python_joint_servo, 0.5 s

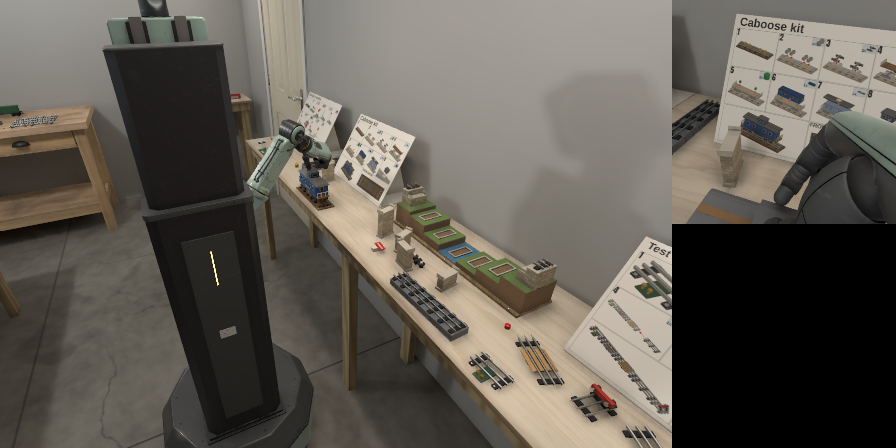R joints 77 9 128 15 -93 30, 293 -477 142, 51 0 -86, -1 -100 0, 5, tips 19 38 149, 21 72 150, 8 52 89, -13 48 80. Torso joints 634. Base. Camera -1053 45 692, 79 -36 -50, -42 -91 -1
arm.servo_j([1.347, 0.165, 2.239, 0.260, -1.623, 0.531])
arm.gripper.move(0.005)
arm.move_thumb(0.019, 0.038, 0.149)
arm.move_index(0.021, 0.072, 0.150)
arm.move_middle(0.008, 0.052, 0.089)
arm.move_ring(-0.013, 0.048, 0.080)
torso.move(0.634)
base.move(0.000, 0.000, 0.000)

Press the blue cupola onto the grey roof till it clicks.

arm.servo_j([1.349, 0.144, 2.220, 0.261, -1.586, 0.520])
arm.gripper.move(0.003)
arm.move_thumb(0.020, 0.039, 0.148)
arm.move_middle(0.008, 0.052, 0.090)
arm.move_ring(-0.014, 0.048, 0.080)
